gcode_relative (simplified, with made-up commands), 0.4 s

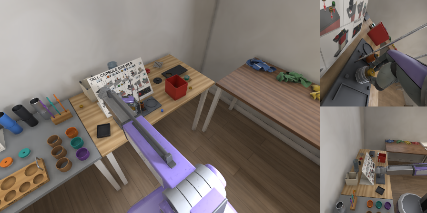R 716 -99 74, -27 -13 -95, -4 -99 15, 17, tips 11 31 121, 24 64 122, 7 64 123, -8 28 65, -16 31 57. Base. Camera 21 128 894, 55 -36 -75, -55 -84 0

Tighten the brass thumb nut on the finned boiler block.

G91 G1 X0.4 Y0.1 Z0.0 A-0.1 B0.1 C0.1 S18.1
M100 (thumb) -10.4 -35.5 18.3
M100 (index) 3.6 16.9 5.0
M100 (middle) 1.9 19.8 9.2
